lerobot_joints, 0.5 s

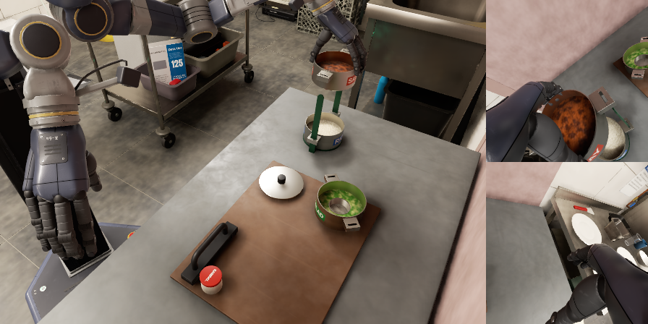R joints 0 110 -95 83 76 -100 109, 494 31 315, 0 0 -100, 87 -48 0, 96, tips 15 -12 123, 21 106 124, 4 106 125, -13 107 122, -28 104 102. L joints 89 73 -44 54 66 -81 -32, 362 724 255, 0 0 -100, -95 -31 0, 96, tips 15 14 122, 21 -112 120, 4 -111 124, -12 -108 121, -28 -104 102. Torso joints 599. Base. Camera 890 1 738, -56 44 -70, 62 78 -1
{"right_j1.pos": 0.0, "right_j2.pos": 110.2, "right_j3.pos": -95.3, "right_j4.pos": 83.4, "right_j5.pos": 75.8, "right_j6.pos": -100.0, "right_j7.pos": 108.7, "right_grip.pos": 100, "right_thumb_x.pos": 14.9, "right_thumb_y.pos": -12.0, "right_thumb_z.pos": 123.1, "right_index_x.pos": 21.1, "right_index_y.pos": 105.6, "right_index_z.pos": 124.2, "right_middle_x.pos": 3.9, "right_middle_y.pos": 106.3, "right_middle_z.pos": 125.3, "right_ring_x.pos": -12.6, "right_ring_y.pos": 106.7, "right_ring_z.pos": 121.6, "right_little_x.pos": -28.2, "right_little_y.pos": 104.4, "right_little_z.pos": 102.2, "left_j1.pos": 89.5, "left_j2.pos": 72.9, "left_j3.pos": -43.9, "left_j4.pos": 53.6, "left_j5.pos": 65.8, "left_j6.pos": -80.6, "left_j7.pos": -31.9, "left_grip.pos": 100, "left_thumb_x.pos": 15.1, "left_thumb_y.pos": 13.7, "left_thumb_z.pos": 121.9, "left_index_x.pos": 21.3, "left_index_y.pos": -112.2, "left_index_z.pos": 120.2, "left_middle_x.pos": 3.8, "left_middle_y.pos": -111.4, "left_middle_z.pos": 123.7, "left_ring_x.pos": -12.3, "left_ring_y.pos": -107.9, "left_ring_z.pos": 121.2, "left_little_x.pos": -28.3, "left_little_y.pos": -104.3, "left_little_z.pos": 102.1, "t1.pos": 599.0, "forward.pos": 0.0, "left.pos": 0.0, "turn_left.pos": 0.0}

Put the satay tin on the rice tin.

{"right_j1.pos": 0.0, "right_j2.pos": 110.2, "right_j3.pos": -95.3, "right_j4.pos": 83.4, "right_j5.pos": 75.8, "right_j6.pos": -100.0, "right_j7.pos": 108.7, "right_grip.pos": 100, "right_thumb_x.pos": 14.9, "right_thumb_y.pos": -12.0, "right_thumb_z.pos": 123.1, "right_index_x.pos": 21.1, "right_index_y.pos": 105.6, "right_index_z.pos": 124.2, "right_middle_x.pos": 3.9, "right_middle_y.pos": 106.3, "right_middle_z.pos": 125.3, "right_ring_x.pos": -12.6, "right_ring_y.pos": 106.7, "right_ring_z.pos": 121.6, "right_little_x.pos": -28.2, "right_little_y.pos": 104.3, "right_little_z.pos": 102.2, "left_j1.pos": 89.7, "left_j2.pos": 70.4, "left_j3.pos": -44.3, "left_j4.pos": 54.1, "left_j5.pos": 64.7, "left_j6.pos": -78.8, "left_j7.pos": -33.5, "left_grip.pos": 100, "left_thumb_x.pos": 13.0, "left_thumb_y.pos": -3.4, "left_thumb_z.pos": 124.9, "left_index_x.pos": 20.2, "left_index_y.pos": -101.4, "left_index_z.pos": 124.0, "left_middle_x.pos": 3.8, "left_middle_y.pos": -96.5, "left_middle_z.pos": 125.7, "left_ring_x.pos": -10.3, "left_ring_y.pos": -99.0, "left_ring_z.pos": 123.2, "left_little_x.pos": -28.1, "left_little_y.pos": -103.8, "left_little_z.pos": 102.6, "t1.pos": 599.1, "forward.pos": 0.1, "left.pos": -0.1, "turn_left.pos": 0.0}
